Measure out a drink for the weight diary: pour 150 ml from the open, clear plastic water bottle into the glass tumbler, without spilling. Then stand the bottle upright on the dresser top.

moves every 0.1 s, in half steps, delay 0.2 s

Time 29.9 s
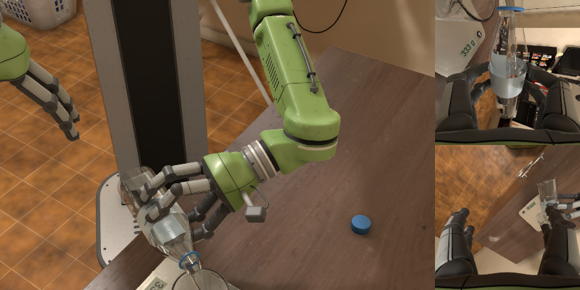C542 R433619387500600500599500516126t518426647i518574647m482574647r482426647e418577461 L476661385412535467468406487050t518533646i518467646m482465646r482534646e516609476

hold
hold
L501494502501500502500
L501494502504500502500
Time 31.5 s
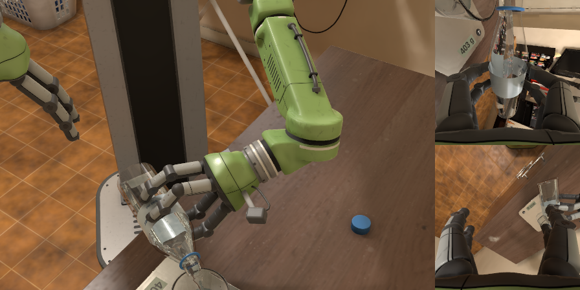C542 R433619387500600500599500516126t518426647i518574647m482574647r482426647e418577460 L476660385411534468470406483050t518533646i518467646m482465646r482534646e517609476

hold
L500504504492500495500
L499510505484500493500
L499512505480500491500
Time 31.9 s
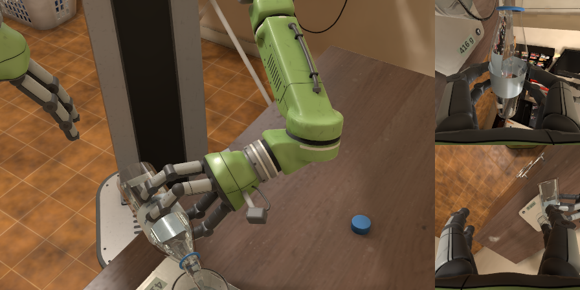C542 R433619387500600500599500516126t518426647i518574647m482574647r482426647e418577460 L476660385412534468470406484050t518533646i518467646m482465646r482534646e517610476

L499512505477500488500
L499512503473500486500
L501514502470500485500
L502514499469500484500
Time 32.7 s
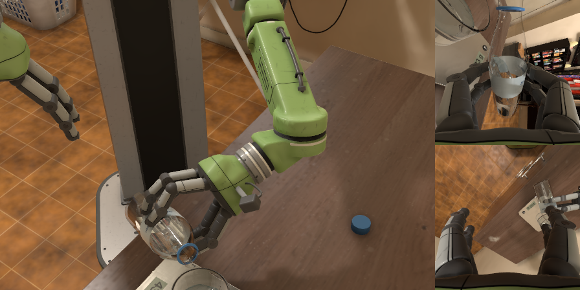C542 R433619387500600500599500516126t518426647i518574647m482574647r482426647e418577460 L476667385419537454451415519050t518533646i518467646m482465646r482534646e513619488

L509478539469500484500
L517478539470500485500
L521478539470500485500
L524480539470500485500
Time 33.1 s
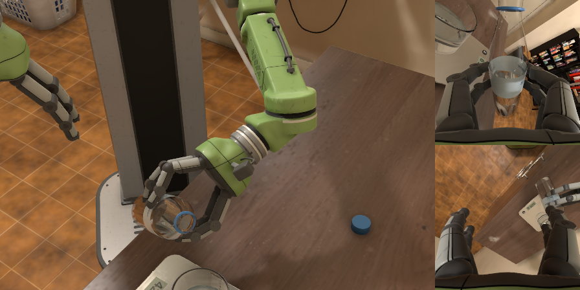C542 R432619387500600500599500516126t518426647i518574647m482574647r482426647e418577460 L478663392424535445440429538050t518533646i518467646m482465646r482534646e511624502

L525482538470502485500
L525486538470502485500
L524490537470500485500
L525496534470500485500
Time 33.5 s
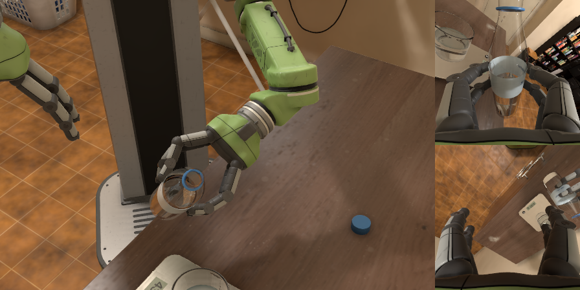C542 R433619387500600500599500516126t518426647i518574647m482574647r482426647e418577460 L483659400428531438433448552050t518533646i518467646m482465646r482534646e510627514

L523498530470502485500
L522502524470500485500
L518508522470500485500
L514512520470500485500
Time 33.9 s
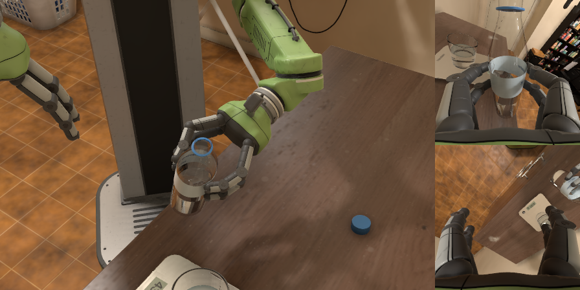C542 R433619387500600500599500516126t518426647i518574647m482574647r482426647e418577460 L489659406431525432428469562050t518533646i518467646m482465646r482534646e508630522

L512516516473500486500
L509518511474500488500
L505522509477500488500
L504532507
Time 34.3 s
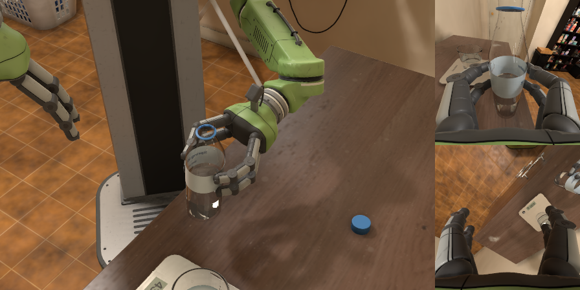C542 R433619387500600500599500516126t518426647i518574647m482574647r482426647e418577460 L492662410434517427425491566050t518533646i518467646m482466646r482534646e507633526

L503538505496500498500
L500532504
L499522503
hold
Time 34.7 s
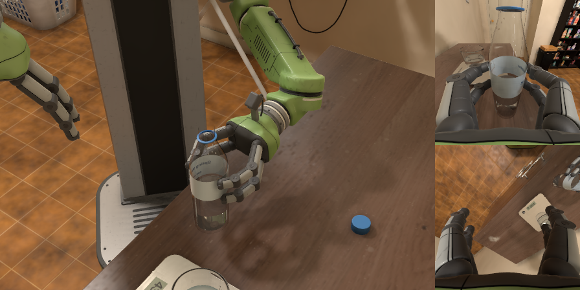C542 R433619387500600500599500516126t518426647i518574647m482574647r482426647e418577460 L493669410434514426425500566050t518533646i518467646m482466646r482534646e508635525

L499502503
hold
hold
L500500504t500488498i500519496m500518496
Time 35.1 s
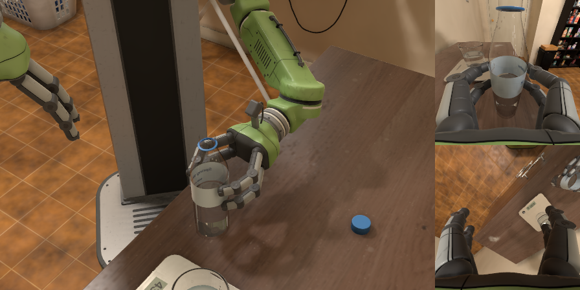C542 R432619387500600500599500516126t518426647i518574647m482574647r482426647e418577460 L493671410434514426425500566050t518533646i518467646m482466646r482534646e508635524

Lt500494500i500512499m500512499r500489499
L502502503t500509501i500494501m500495501r500506501
L503502505t500521501i500479501m500480501r500520501
L501500506t500523500i500475500m500477500r500523500
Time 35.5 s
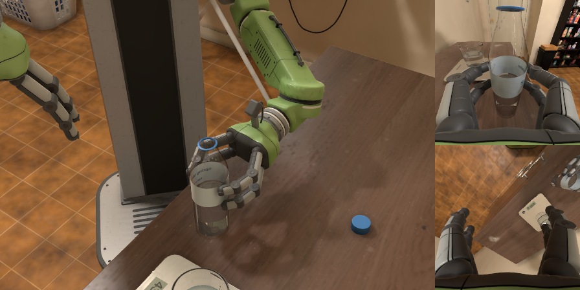C542 R432619387500600500599500516126t518426647i518574647m482574647r482426647e418577460 L493671410434514426425500566051t518534647i518467647m482465647r482535647e508635525

L503496505i500481499m500482499
L508496509t500506499i500492499m500492499r500507499
L513494518m500498499
L522490529
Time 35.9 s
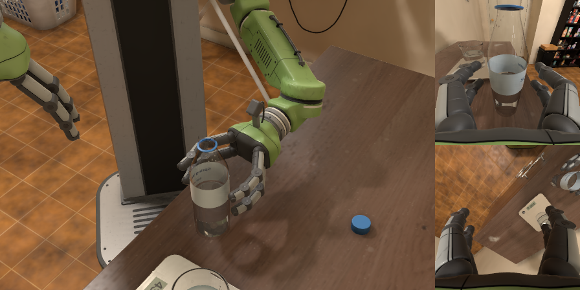C542 R433619387500600500599500516126t518426647i518574647m482574647r482426647e418577460 L494671411434514426425500566098t518557647i518443647m482443647r482557647e508635525

L532486537
L543478549
L550472556
L546466554
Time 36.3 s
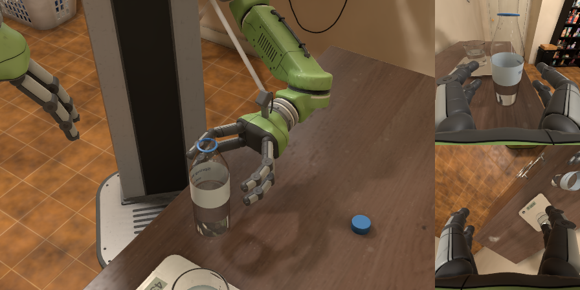C542 R433619387500600500599500516126t518426647i518574647m482574647r482426647e418577460 L500669418435514426425500566099t518558647i518443647m482443646r482557647e506634530

L541464548
L533464539
L524468528
L511480514
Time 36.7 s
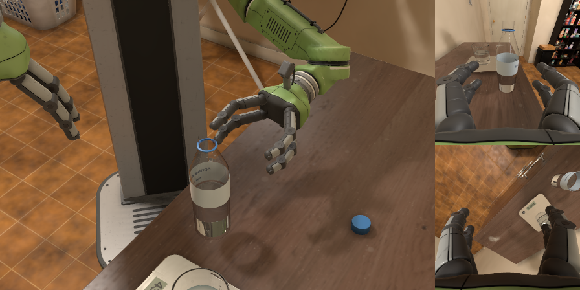C542 R433619387500600500599500516126t518426647i518574647m482574647r482426647e418577460 L509662429435514426425500566099t518558647i518443647m482443646r482557647e503633534

L503492505
L501498502
hold
hold
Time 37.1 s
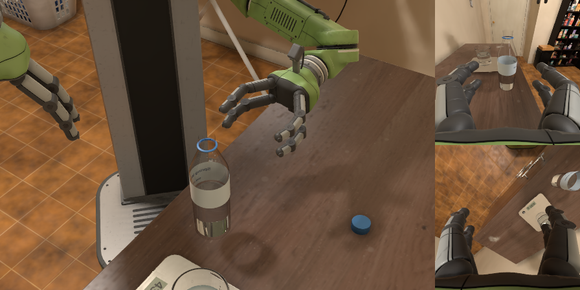C542 R433619387500600500599500516126t518426647i518574647m482574647r482426647e418577460 L512659432435514426425500566099t518558647i518443647m482443646r482557647e502632534

hold
hold
hold
hold
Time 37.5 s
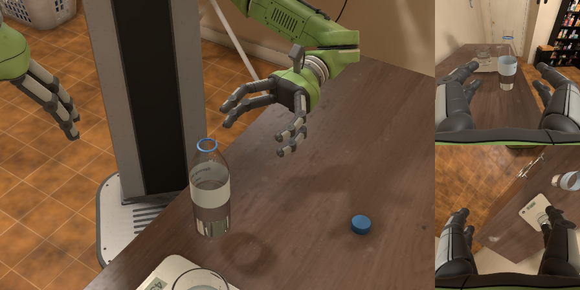C542 R433619387500600500599500516126t518426647i518574647m482574647r482426647e418577460 L512659432434514426425500566099t518558647i518443647m482443646r482557647e502632534

hold
hold
hold
hold
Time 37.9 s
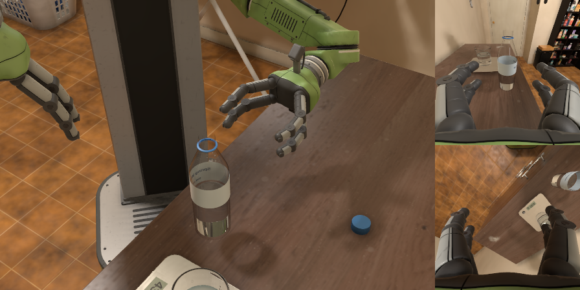C542 R433619387500600500599500516126t518426647i518574647m482574647r482426647e418577460 L512659432434514426425500566099t518558647i518443647m482443646r482557647e502632534

hold
hold
hold
hold
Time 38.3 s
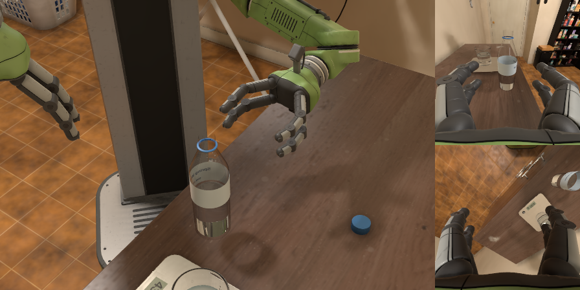C542 R433619387500600500599500516126t518426647i518574647m482574647r482426647e418577460 L512659432434514426425500566099t518558647i518443647m482443646r482557647e502632534

hold
hold
hold
hold
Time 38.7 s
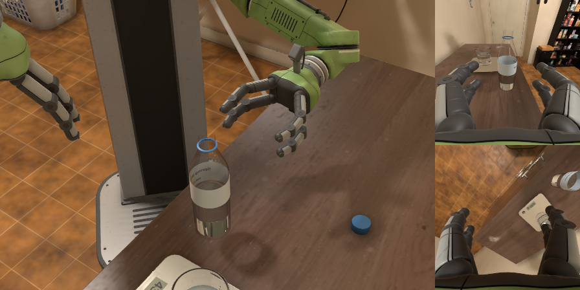C542 R433619387500600500599500516126t518426647i518574647m482574647r482426647e418577460 L512659432434514426425500566099t518558647i518443647m482443646r482557647e502632534

done
